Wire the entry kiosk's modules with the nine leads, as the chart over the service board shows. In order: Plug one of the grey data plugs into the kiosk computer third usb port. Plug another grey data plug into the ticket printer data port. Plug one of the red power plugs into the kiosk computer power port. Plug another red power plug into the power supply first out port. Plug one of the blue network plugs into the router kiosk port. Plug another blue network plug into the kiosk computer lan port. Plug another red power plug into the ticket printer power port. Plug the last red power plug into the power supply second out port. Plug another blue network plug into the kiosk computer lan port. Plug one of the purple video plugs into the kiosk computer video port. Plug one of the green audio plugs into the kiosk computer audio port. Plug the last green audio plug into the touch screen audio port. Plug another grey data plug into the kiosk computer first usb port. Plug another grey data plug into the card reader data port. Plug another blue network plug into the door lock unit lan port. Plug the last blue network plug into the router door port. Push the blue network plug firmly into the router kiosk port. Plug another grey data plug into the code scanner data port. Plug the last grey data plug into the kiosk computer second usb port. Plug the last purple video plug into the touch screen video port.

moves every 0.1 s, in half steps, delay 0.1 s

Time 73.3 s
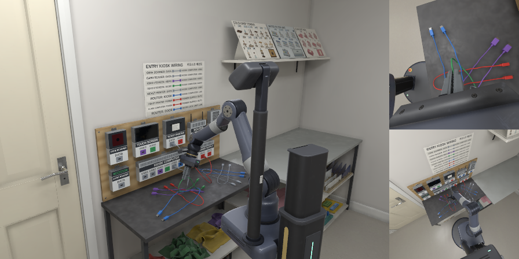C516 R483670610470590470429500570002e548567578

R480414498500518500500
R480412498500520500500
R483412496498520501500
R485412495498520501500
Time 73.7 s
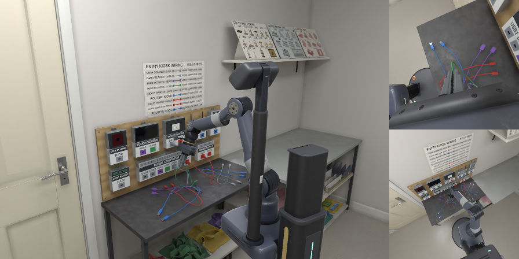C516 R479651610466591475440500580002e553562570

R483412496499522503500
R483412494501522502500
R483412494500522500500
R484414493498520501500
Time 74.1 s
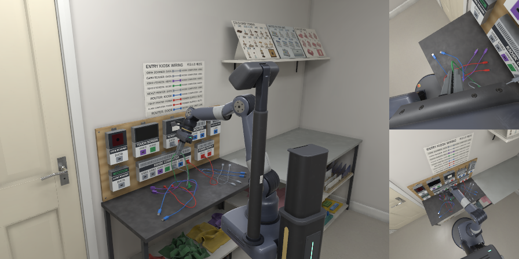C516 R475632609462591481455499589002e558559564

R484414492498520501500
R483412490500522500500
R485414489500522500500
R485414489500520500500
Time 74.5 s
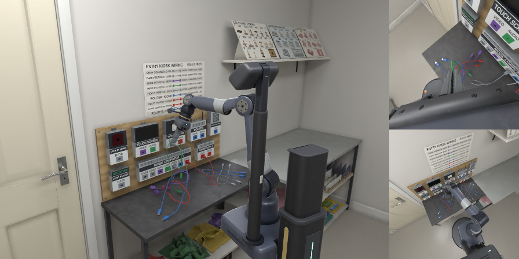C516 R471613607459591487469500595002e560558561

R483412490498520501500
R483416490498520501500
R487424490501520502500
R489432489501516502500
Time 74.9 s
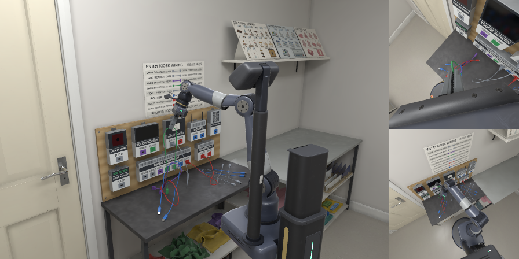C516 R467596605458590494485500599002e559558560

R493450492500512500500
R495474498
R500488500498502501500
hold
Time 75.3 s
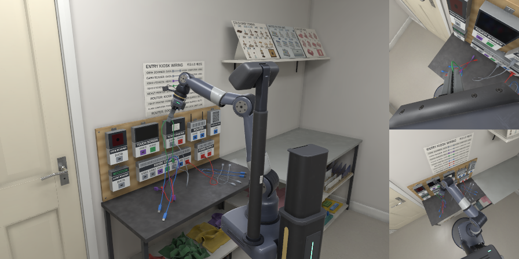C516 R465589604458591496490500600002e557559560

hold
R502498499
hold
hold
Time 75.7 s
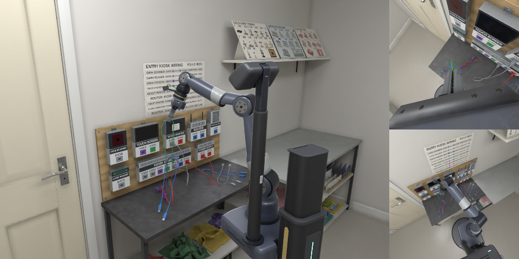C516 R465588604457590496490500600002e557559560

hold
hold
hold
hold
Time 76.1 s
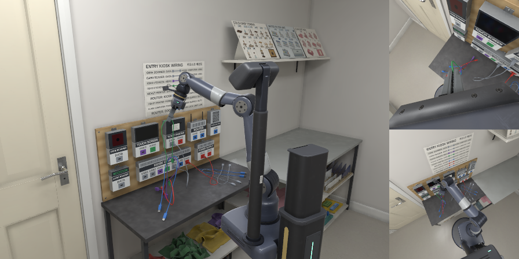C516 R465588604457590496490500600002e557559560

hold
hold
hold
hold
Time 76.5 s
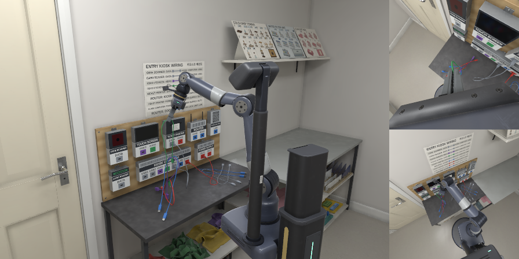C516 R465588604457590496490500600002e557559560

hold
hold
hold
hold
